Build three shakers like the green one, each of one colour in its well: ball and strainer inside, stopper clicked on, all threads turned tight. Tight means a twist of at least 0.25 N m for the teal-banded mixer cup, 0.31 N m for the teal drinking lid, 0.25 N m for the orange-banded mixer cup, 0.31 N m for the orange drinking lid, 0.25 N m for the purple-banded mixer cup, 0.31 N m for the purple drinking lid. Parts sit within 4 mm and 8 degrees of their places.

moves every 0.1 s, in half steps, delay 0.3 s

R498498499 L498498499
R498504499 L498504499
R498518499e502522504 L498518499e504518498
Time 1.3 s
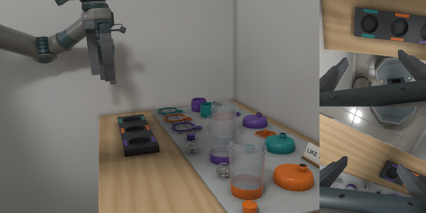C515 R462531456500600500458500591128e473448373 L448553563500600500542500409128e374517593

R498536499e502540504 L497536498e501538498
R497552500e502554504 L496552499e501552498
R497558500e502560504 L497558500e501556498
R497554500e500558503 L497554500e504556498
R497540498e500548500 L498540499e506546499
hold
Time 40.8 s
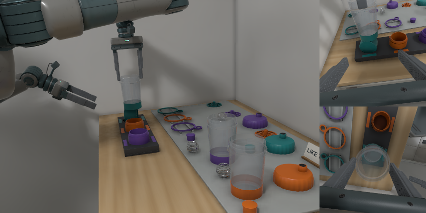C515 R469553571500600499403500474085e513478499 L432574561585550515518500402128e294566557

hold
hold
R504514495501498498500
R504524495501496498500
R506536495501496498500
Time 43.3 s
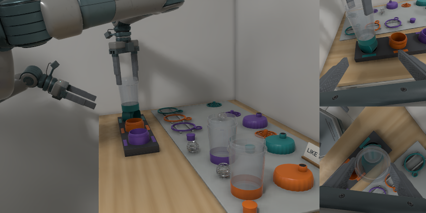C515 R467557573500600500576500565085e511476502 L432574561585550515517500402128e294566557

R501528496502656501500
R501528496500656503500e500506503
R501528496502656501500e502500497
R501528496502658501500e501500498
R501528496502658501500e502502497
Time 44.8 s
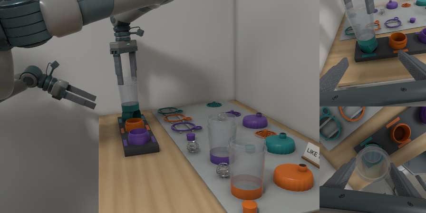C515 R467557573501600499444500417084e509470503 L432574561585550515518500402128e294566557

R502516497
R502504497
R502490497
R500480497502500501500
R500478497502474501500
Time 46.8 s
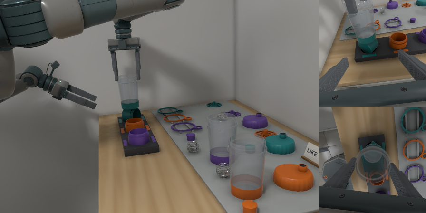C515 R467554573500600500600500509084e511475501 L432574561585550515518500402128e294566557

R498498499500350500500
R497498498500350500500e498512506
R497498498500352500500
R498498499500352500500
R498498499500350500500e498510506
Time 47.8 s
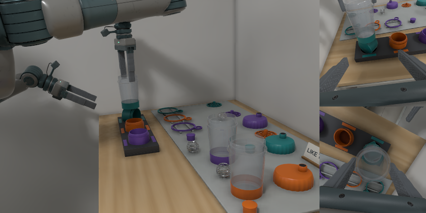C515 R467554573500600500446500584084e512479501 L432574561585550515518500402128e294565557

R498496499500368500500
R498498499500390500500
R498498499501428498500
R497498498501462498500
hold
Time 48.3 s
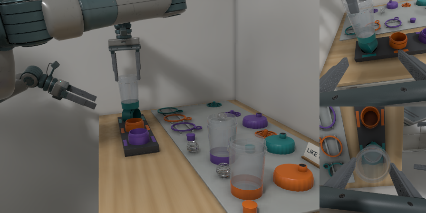C515 R467554573500600500400500496084e512480500 L432574561585550515518500402128e294566557

hold
R498498499500498500500
hold
hold
hold
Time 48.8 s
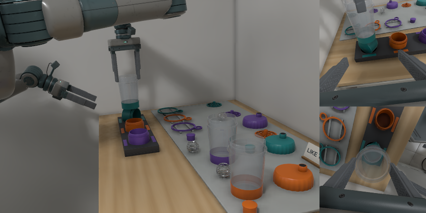C515 R467554573500600500407500464084e512481500 L432574561585550515518500402128e294566557

R498508496500498500500
R496518495500496500500
R496528495
R497530498500504500500
R497524498500530500500e498506503
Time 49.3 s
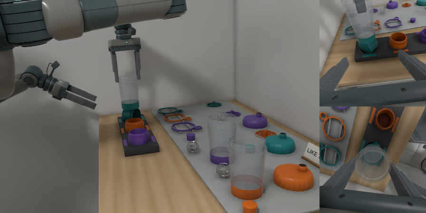C515 R467556572500600500407500463084e512482500 L432574561585550515518500402128e294566557

R497524498500562500500 Le499496504
R497524498499598502500
R500524497500624503500
R498524496500640503500
R498524496500648503500
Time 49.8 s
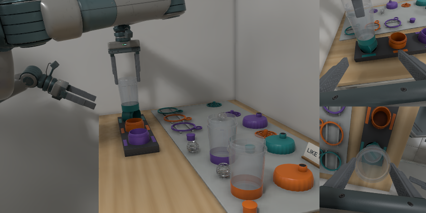C515 R467557572501600501402501481084e512482501 L432574561585550515517500402128e294566558

R497524498500650503500
R497526498500652503500e500508500
R497526498500654503500
R498526499500654503500
R498526499500654503500
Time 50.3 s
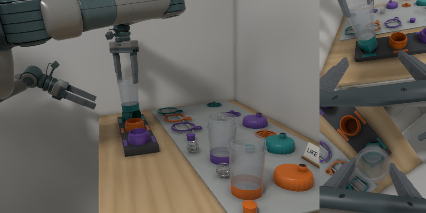C515 R467557573501600500430501571084e512481501 L432574561585550515518500402128e294565558

R498526499500654503500
R498526499502654501500e499508504
R498526496500652503500e500506503
R498526496501652506500e500506503
R502526497500654503500e502504497
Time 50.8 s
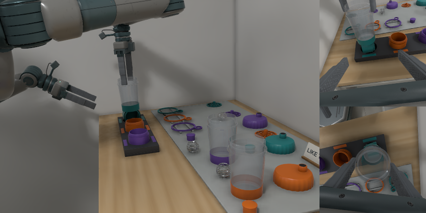C515 R467557573502600500540499591084e511480502 L432574561585550515518500402128e294565558

R502526497500654503500
R504526495502654501500
R502528497499656502500
R502528497499656502500e501504498
R501528496499656502500
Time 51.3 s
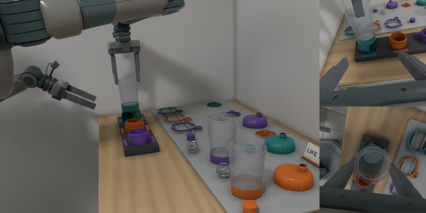C515 R467557573500600500598500519084e511478502 L432574561585550515518500402128e294565558

R501528496500654500500
R501528496502654501500
R502528494500654503500
R501528496502656501500e502502497
R501530496502654501500
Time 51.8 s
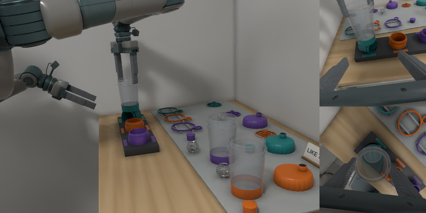C515 R467557573501600500564499423084e511477502 L432574561585550515517500402128e294565558

R498528496500640500500
R499530494499620502500
R500530497500582500500
R501530496499546502500
hold
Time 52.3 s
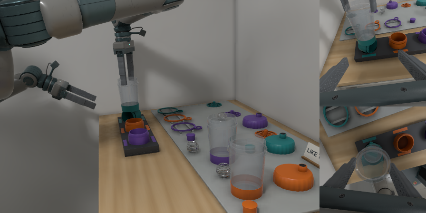C515 R467557573501600500466500406084e511475502 L432574561585550515518500402128e294565558

hold
hold
hold
R501516496
R501504496
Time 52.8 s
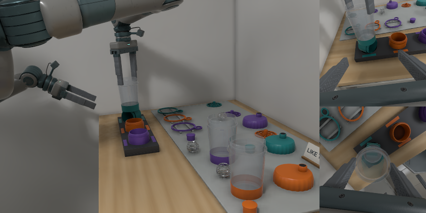C515 R467557573501600500444500417084e511475502 L432574561585550515518500402128e294565558

R501490496
R500480497500498500500
R498478496500472500500
R496480495502438501500e499494502
R496490495500402500500e500498500
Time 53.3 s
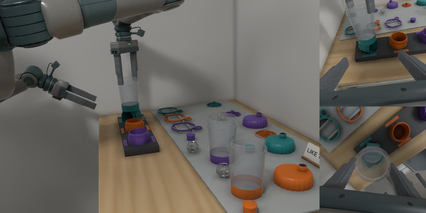C515 R467557573500600500442500418084e511475501 L432574561585550515518500402128e294565558

R497496498500376500500
R498500499500360500500
R500500500500354500500
R498498499500352500500
R498496499502352501500e500510503
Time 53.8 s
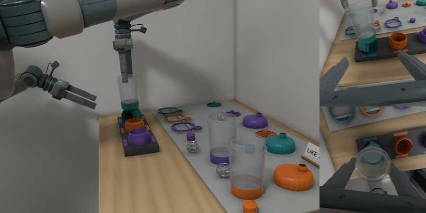C515 R467554572500600500496500400084e511474500 L432574561585550515518500402128e294565558

R497498498502352501500
R497498498502352501500
R497500498500350500500
R498498499500350500500e498512506
R498498499500350500500
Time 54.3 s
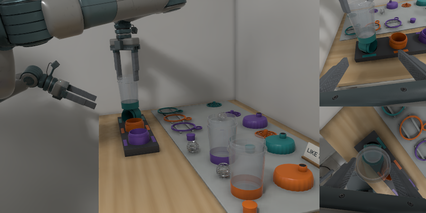C515 R467554572500600500586500448084e512476500 L432574561585550515518500402128e294565558

R498498499500352500500
R500498497500352500500e500506500
R500498497500352500500
R498496499500350500500
R497498498500350500500
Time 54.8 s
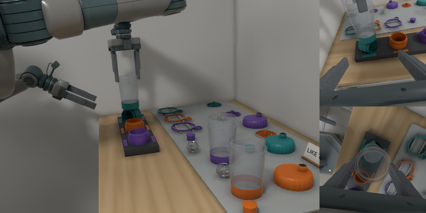C515 R467555572500600500586500551084e512479500 L432574561585550515518500402128e294565557

R497498498500350500500e498510506
R497498498500350500500
R498498499500350500500
R498498499500352500500e499506502
R498498499500352500500
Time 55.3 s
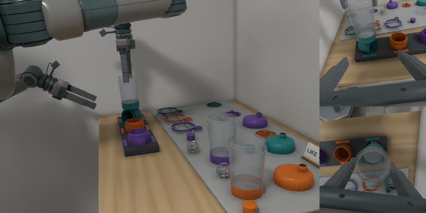C515 R467555572500600500496500600084e512480500 L432574561585550515518500402128e294565558

R498498499500352500500
R497498498500350500500
R497498498500354500500e497508508
R498498499500368500500
R498496499500390500500
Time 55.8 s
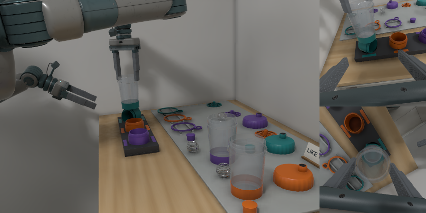C515 R467555572500600500406500534084e513482500 L432574561585550515518500402128e294565558

R498498499501426498500
hold
hold
R497498498500496500500
hold
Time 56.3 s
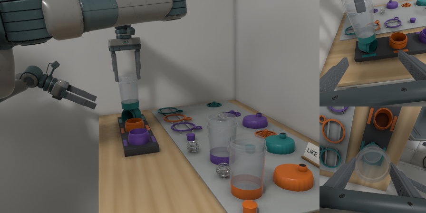C515 R467555572500600500407500464084e513483500 L432574561585550515518500402128e294565557

hold
hold
R500508497
R501520498500498500500
R502528497
R500530497500504500500
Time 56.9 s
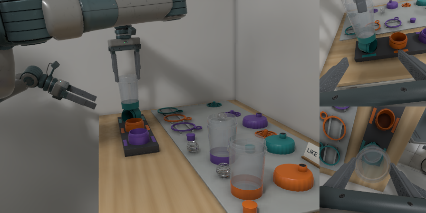C515 R467555572500600500407500462084e513483500 L432574561585550515518500402128e294565557

R500524497500530500500e498506503
R500524497498562499500
R498524499498598499500
R498524499498622499500
R498524499500638500500
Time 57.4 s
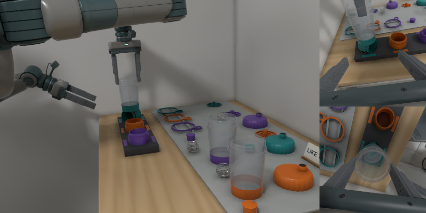C515 R467557572500600501403500474084e513484500 L432574561585550515517500402128e294565558

R498524496500644500500
R498524499500648500500e500506500
R498526499500650500500 Le498496499
R498526499500654500500
R498526499500654500500
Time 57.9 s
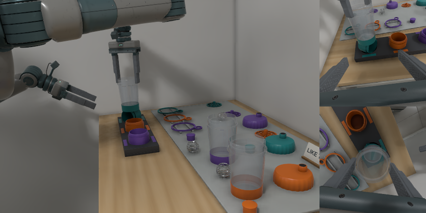C515 R467557573500600500415500553084e512484501 L432574561585550515517500402128e294565558

R500526500502654501500
R500526500502654501500
R502526501502654501500
R502526501502654501500
R503528500502654501500e501506498
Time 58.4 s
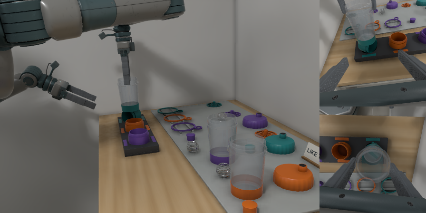C515 R467557573501600500516500599084e512482502 L432574561585550515517500402128e294565558

R503528500503654500500
R503528500503656500500
R503528500503656500500
R504528498502656501500
R504528498502654501500
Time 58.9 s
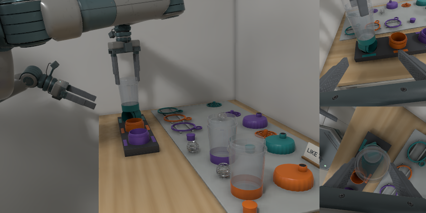C515 R467557573500600499590500543084e511481502 L432574561585550515518500402128e294565558

R505528496502654501500e504504495
R504530495501654498500
R504530495500654500500
R504530495501652498500
R502530494500650500500
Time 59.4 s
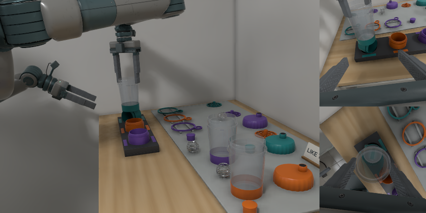C515 R468557573500600500574500432084e511480501 L432574561585550515518500402128e294565558

R502530494500648500500
R501532496500638500500e502510501
R501532496501624498500e502508501
R501532496500592500500e500510503
R502532497502556501500e502510497
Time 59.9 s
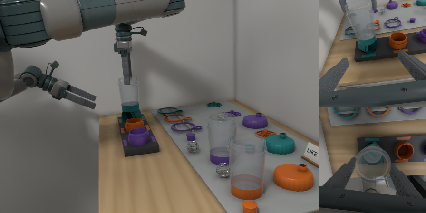C515 R468557573500600500489500401084e512480501 L432574561585550515518500402128e294565558

Re502510497
hold
hold
hold
R502518497
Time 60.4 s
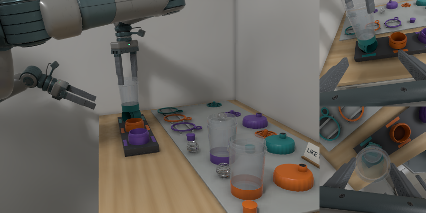C515 R468557572500600500444500417084e512478501 L432574561585550515518500402128e294565558

R502506497
R501492498
R500482497501498498500
R500480497501472498500
R498480496501438498500
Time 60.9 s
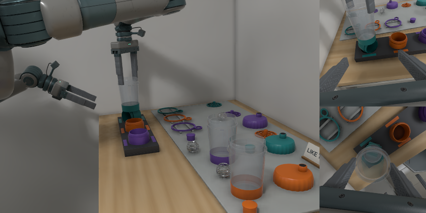C515 R468557573499600500443499418084e512478501 L432574561585550515518500402128e294565558

R496488495500402500500
R497496498500376500500
R498500499500360500500
R498500499500354500500e498510506
R498500499500352500500
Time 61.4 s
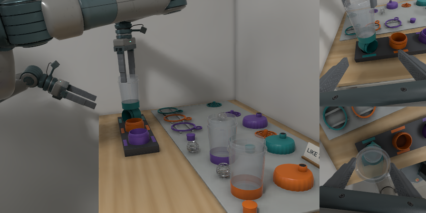C515 R468554572500600500487500401084e512478500 L432574561585550515518500402128e294565558

R497498498500352500500
R497498498502352501500
R498498499502350501500e500504500
R498498499500350500500
R498498499500350500500
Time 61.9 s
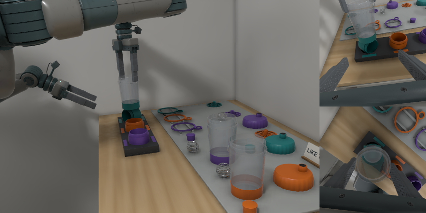C515 R468555572500600500573500432084e512480500 L432574561585550515518500402128e294565558

R497496498500352500500
R497498498500352500500
R497498498500350500500e498510506
R500498497500350500500
R498498499500350500500
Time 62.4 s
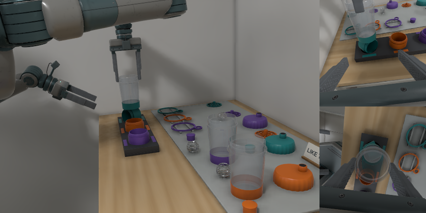C515 R468555572500600500591500542084e513481500 L432574561585550515518500402128e294565558

R498498499500352500500e499504502
R497498498500352500500
R498498499500350500500
R498498499500350500500
R498498499500350500500e499504502
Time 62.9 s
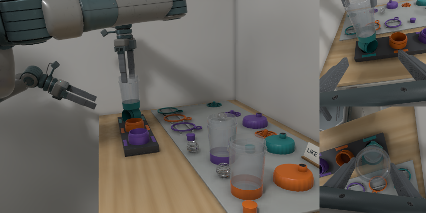C515 R468555572500600500517500599084e513483500 L432574561585550515518500402128e294565557

R497498498500352500500
R497498498500352500500
R497498498500350500500
R498498499500354500500
R498498499500368500500e499500502
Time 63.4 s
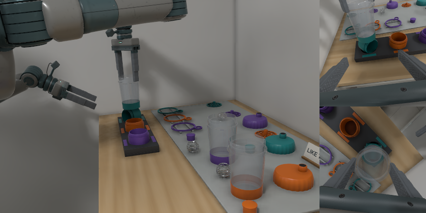C515 R468555572500600500415500553084e513484500 L432574561585550515518500402128e294565558

R498496499501390498500
R498496499501428498500
R497496498500462500500
hold
hold
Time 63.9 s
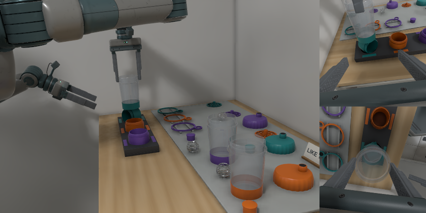C515 R468555573500600500405500468084e513484500 L432574561585550515518500402128e294566558

hold
hold
R497510498
R494520498
R494530498
R496528499501504498500
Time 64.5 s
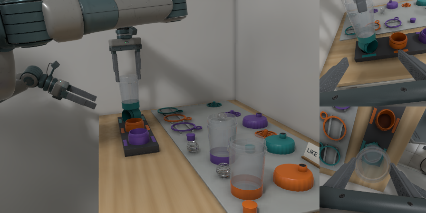C515 R468555572500600500407500462084e513484500 L432574561585550515518500402128e294566558

R497524498500530500500
R497526498500562500500
R498526499500598500500
R498526499499622502500
R500526500499638502500e499510504
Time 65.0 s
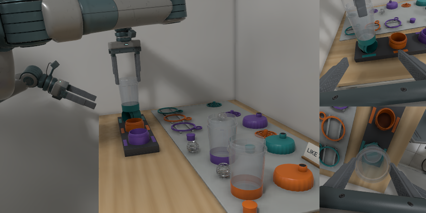C515 R467557572500600500406500466084e513486501 L432574561585550515517500402128e294565558

R500526497499644502500e496508505 Le498496499
R501526493496646502500e496506505
R498526496499650502500 Le502504504
R498526499499652502500
R497526500500654503500
